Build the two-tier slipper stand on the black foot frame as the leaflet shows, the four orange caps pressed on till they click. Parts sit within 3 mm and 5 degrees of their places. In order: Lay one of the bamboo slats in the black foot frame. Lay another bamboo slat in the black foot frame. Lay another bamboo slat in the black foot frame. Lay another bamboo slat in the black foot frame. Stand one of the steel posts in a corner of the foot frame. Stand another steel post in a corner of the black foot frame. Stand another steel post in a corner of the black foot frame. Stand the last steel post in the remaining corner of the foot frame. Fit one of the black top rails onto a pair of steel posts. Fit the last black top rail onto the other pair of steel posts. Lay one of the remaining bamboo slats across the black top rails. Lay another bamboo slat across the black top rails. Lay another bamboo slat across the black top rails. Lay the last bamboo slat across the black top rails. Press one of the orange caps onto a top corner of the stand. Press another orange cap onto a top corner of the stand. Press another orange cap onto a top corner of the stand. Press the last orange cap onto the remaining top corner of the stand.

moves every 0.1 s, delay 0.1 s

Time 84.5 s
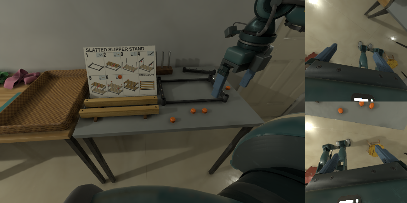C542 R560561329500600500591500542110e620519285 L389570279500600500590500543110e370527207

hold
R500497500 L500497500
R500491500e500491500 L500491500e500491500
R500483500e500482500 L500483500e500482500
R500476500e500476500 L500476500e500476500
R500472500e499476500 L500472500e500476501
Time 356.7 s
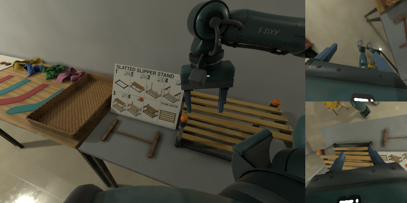C542 R537567314520597487405523522070e600526315 L389570279500600500590500543110e370526207

done
